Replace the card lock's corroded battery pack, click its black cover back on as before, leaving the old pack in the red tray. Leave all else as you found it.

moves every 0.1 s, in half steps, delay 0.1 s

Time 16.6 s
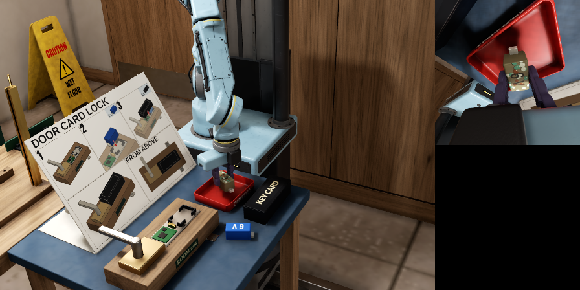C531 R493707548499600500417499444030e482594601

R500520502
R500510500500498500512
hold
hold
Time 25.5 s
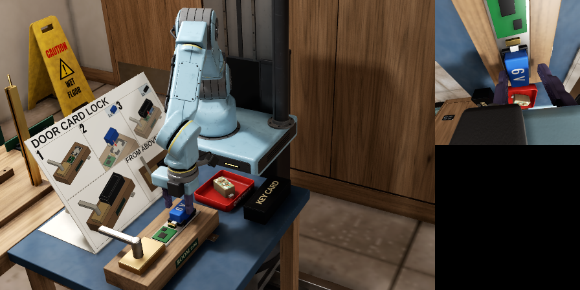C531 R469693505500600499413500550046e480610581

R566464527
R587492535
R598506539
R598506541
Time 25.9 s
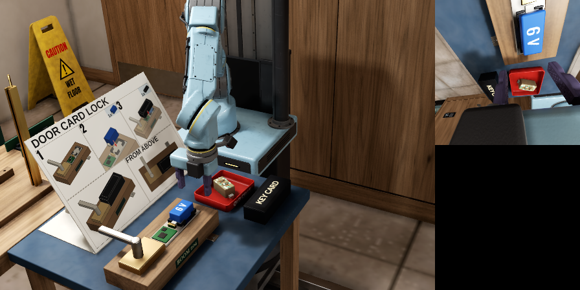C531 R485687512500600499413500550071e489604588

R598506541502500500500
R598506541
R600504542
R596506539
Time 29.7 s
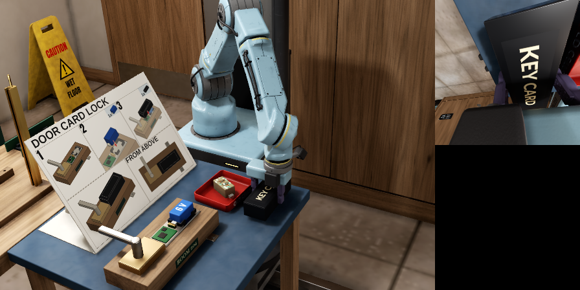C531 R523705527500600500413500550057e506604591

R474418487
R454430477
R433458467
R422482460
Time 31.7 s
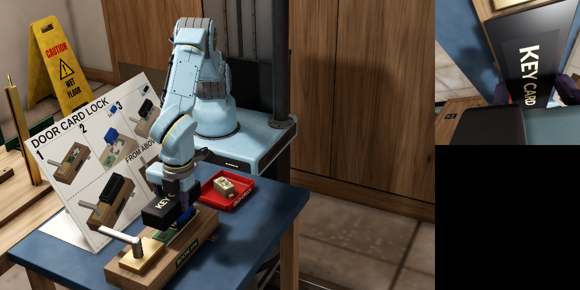C531 R467688497500600500413500550057e478617575

R500544498
R500538500
R500530500
R500522500
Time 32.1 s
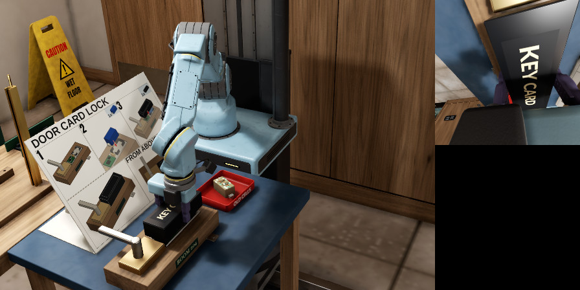C531 R467697497500600500413500550057e478620573

R498516500
R498514500
R500516500
R500520500
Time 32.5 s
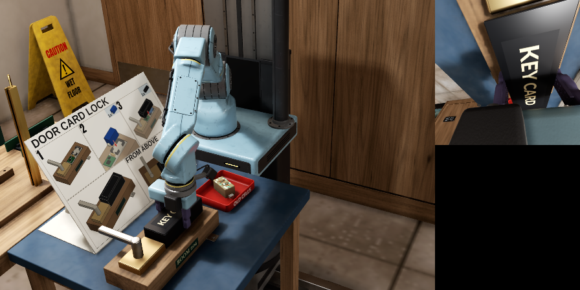C531 R467700497499600500413499550057e478621573

R500514500
R500508500
R500502500
R500496500
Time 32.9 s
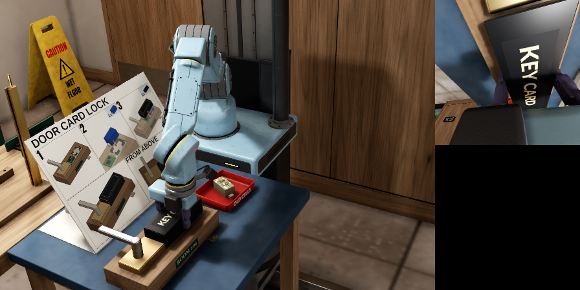C531 R467700497499600500413499550057e478620573

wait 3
R500500500500500498514
hold
hold
R500500500
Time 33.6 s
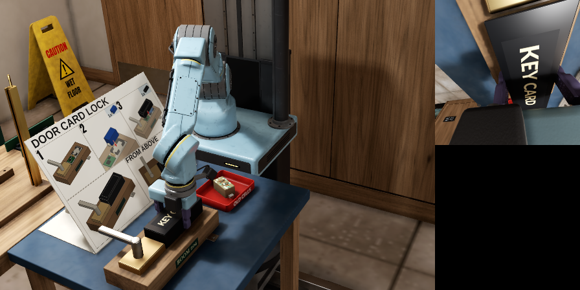C531 R467700497500600500413500550071e478620573

R500496500
R502478498
R508456500
R516434511
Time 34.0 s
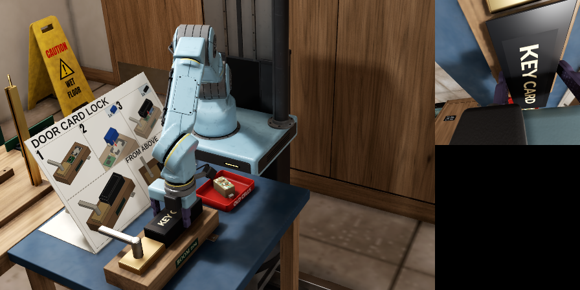C531 R467697497500600500414500550071e478619574

R521424529
R522436535
R519462530
R511484518
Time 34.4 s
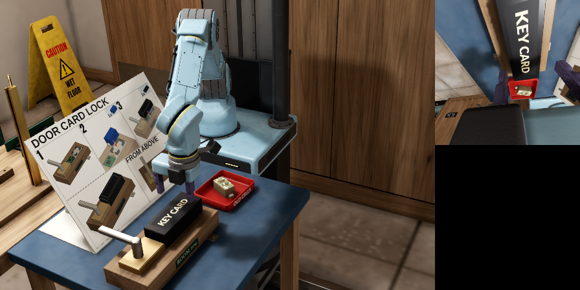C531 R471683502500600500414500550071e480610582

hold
hold
hold
hold
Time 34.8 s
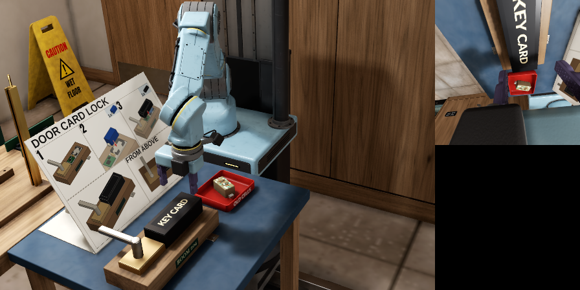C531 R472681504500600500414500550071e481609582

hold
hold
hold
hold
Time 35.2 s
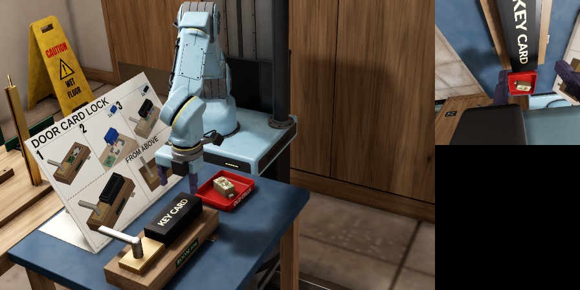C531 R472681504500600500414500550071e481609582

hold
hold
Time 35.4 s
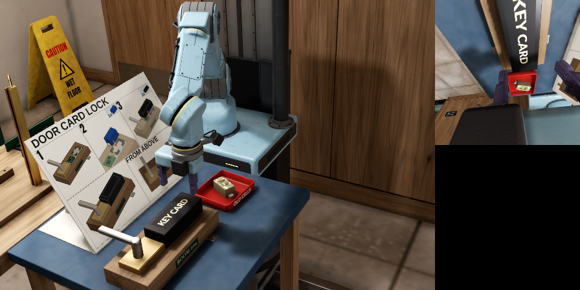C531 R472681504500600500414500550071e481609582

hold
hold
hold
hold
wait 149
done
